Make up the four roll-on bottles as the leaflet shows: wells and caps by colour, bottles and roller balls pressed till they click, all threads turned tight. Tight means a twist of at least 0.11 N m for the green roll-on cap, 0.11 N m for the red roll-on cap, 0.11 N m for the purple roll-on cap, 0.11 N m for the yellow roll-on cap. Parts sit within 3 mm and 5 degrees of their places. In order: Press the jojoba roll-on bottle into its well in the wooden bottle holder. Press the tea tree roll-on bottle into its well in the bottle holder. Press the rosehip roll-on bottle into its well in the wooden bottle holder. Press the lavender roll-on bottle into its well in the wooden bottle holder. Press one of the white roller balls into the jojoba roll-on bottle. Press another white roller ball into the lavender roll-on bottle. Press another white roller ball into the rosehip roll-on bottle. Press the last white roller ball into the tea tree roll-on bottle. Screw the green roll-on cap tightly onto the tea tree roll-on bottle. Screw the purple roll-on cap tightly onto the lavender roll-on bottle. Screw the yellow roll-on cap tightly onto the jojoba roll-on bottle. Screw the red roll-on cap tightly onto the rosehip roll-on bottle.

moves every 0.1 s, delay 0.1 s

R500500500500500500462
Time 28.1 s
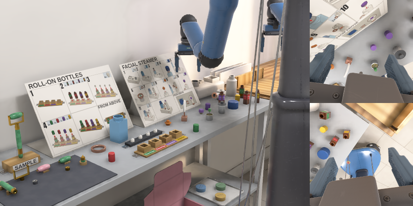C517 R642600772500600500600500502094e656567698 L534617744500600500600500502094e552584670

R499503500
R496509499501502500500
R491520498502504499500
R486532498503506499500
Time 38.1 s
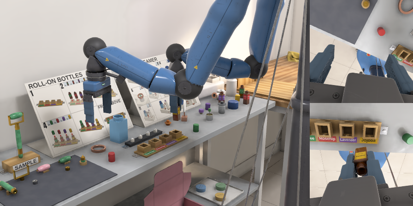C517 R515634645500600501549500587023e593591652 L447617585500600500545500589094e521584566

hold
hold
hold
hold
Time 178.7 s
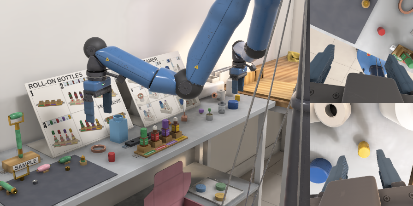C517 R603655776500600500561500579054e604580698 L447617586500600500545500589094e521584566

hold
hold
hold
hold
R500502500
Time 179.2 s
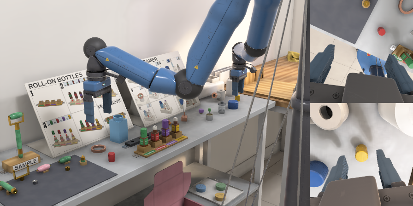C517 R603656777500600500561500579054e604579699 L447617585500600500545500589094e521584566

R500504500
R500505500
R500505501
R500505501
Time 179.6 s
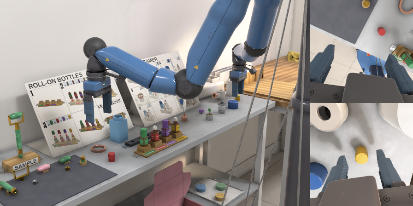C517 R603659777500600500561500579054e604579700 L447617585500600500545500589094e521584566

R500506500
R500506500
R500505500
R500505500
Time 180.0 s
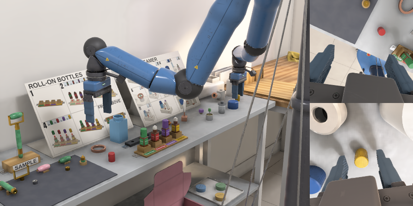C517 R603661777500600500561500579054e604578701 L447617586500600500545500589094e521584566

R500505500
R500505500
R500504500
hold
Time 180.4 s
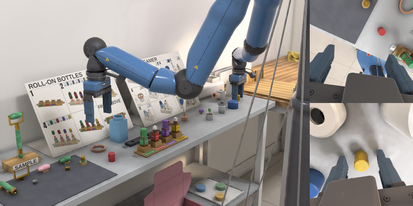C517 R603664777500600500561500579054e604577702 L447617585500600500545500589094e521584566

hold
R500500499500500500460
R500500499500500500460
R500500500500500500460
R500500500500500500460
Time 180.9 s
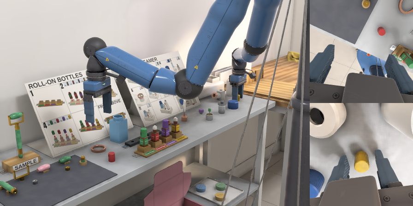C517 R603664777500600500561500579034e604577702 L447617585500600500545500589094e521584566

R500500500500500500466
hold
R500499500
R500494500
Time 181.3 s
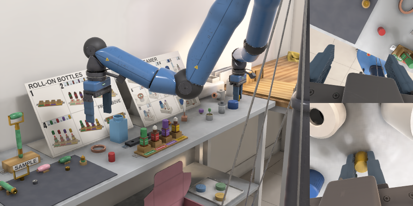C517 R603664777500600500561500579023e604577702 L447617585500600500545500589094e521584566

R500488500
R499484497501498500500
R496481493500495500500
R489478483500489500500
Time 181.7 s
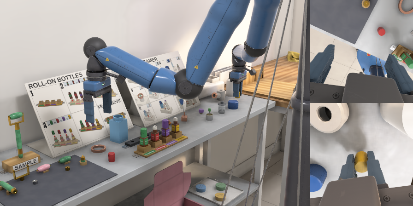C517 R602657776500600500558500581023e604580698 L447617586500600500545500589094e521584566

R483474474500483500500
R477471465500477500500
R474470460500472500500
R472472457500469500500
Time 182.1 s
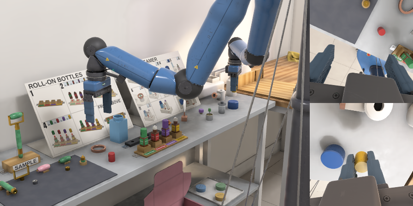C517 R593645762500600501529499596023e602587682 L447617586500600500545500589094e521584566

R470474456500467500500
R469478455500465500500
R469482454499463500500
R468487453499461500500
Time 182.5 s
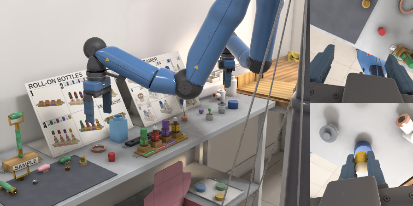C517 R579635742500600502477498597023e601591666 L447617585500600500545500589094e521584566

R466491452500459500500
R466495452500458500500
R466497452500457500500
R465497452500457501500
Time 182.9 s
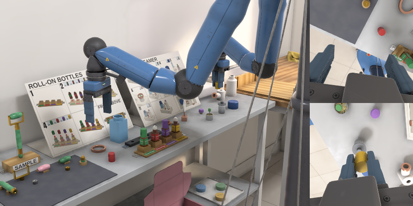C517 R565632721500600502424498565023e605591653 L447617585500600500545500589094e521584566

R465497452499458501500
R465495452500458501500
R465494453500459501500
R465493453500460500500
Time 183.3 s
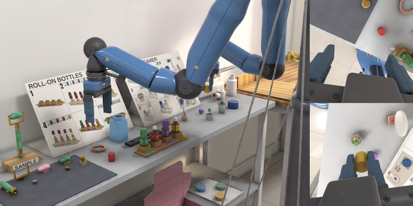C517 R550629701498600502400498509023e610591649 L447617585500600500545500589094e521584566

R465492453500461500500
R465492452500461501500
R464494452500461501500
R464498452500460500500
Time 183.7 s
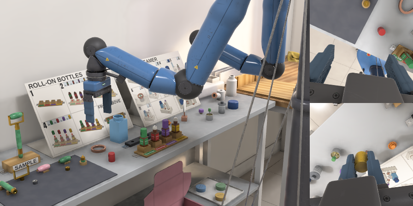C517 R535626680497600502412498452023e608591652 L447617585500600500545500589094e521584566

R465502453500460499500
R466509454500460499500
R468515457499462498500
R474520465499469498500
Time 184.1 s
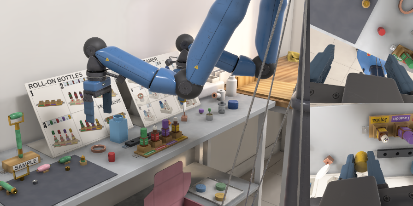C517 R521630661499600501453500411023e598591654 L447617585500600500545500589094e521584566

R481522475499477499500
R489519485499486500500
R496513493500493500500
R499507498
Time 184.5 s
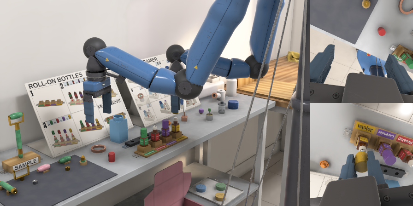C517 R515637653500600500476500403023e594591653 L447617585500600500545500589094e521584566

hold
hold
hold
R500502500
R500504500
